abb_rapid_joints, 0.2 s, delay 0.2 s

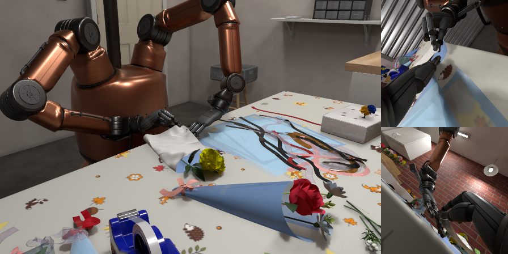R joints 68 93 24 128 -85 -66 -56, 375 -49 786, 78 48 -41, 37 19 91, 0, tips 11 36 105, 14 43 105, 6 37 57, -8 35 51. L joints -4 63 -6 99 54 35 -145, 435 7 732, 0 -10 -100, 12 99 -10, 25, tips 46 -87 62, 22 -120 81, 4 -129 85, -15 -121 82. Torso joints 71. Camera 1054 -745 1148, -62 70 -35, 74 67 1
T_ROB_R: MoveAbsJ [68.2,93.4,24.0,128.0,-84.8,-65.7,-55.6], vmax, fine, tool0;
T_ROB_R: g_MoveTo 0.0;
T_ROB_R: Set_thumb [10.9,36.4,105.3];
T_ROB_R: Set_index [13.9,43.5,105.4];
T_ROB_R: Set_middle [5.5,37.0,57.1];
T_ROB_R: Set_ring [-8.2,34.6,51.3];
T_ROB_L: MoveAbsJ [-3.6,63.3,-6.3,98.6,54.1,35.5,-145.0], vmax, fine, tool0;
T_ROB_L: g_MoveTo 25.0;
T_ROB_L: Set_thumb [46.2,-87.1,62.4];
T_ROB_L: Set_index [22.1,-120.2,81.5];
T_ROB_L: Set_middle [3.7,-129.2,85.5];
T_ROB_L: Set_ring [-14.6,-121.4,82.0];
Set_torso [71.1];

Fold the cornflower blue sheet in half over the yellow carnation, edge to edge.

T_ROB_R: MoveAbsJ [68.2,93.5,23.9,127.9,-84.8,-65.6,-55.8], vmax, fine, tool0;
T_ROB_R: Set_thumb [13.1,45.8,102.8];
T_ROB_R: Set_index [15.4,35.1,102.2];
T_ROB_R: Set_middle [5.5,37.0,57.8];
T_ROB_R: Set_ring [-8.2,34.7,51.3];
T_ROB_L: MoveAbsJ [-4.1,63.5,-6.6,98.6,53.9,35.0,-144.6], vmax, fine, tool0;
T_ROB_L: g_MoveTo 22.5;
T_ROB_L: Set_thumb [46.5,-87.1,62.1];
T_ROB_L: Set_index [22.5,-120.1,80.8];
T_ROB_L: Set_middle [4.1,-124.2,91.0];
T_ROB_L: Set_ring [-14.5,-120.8,82.8];
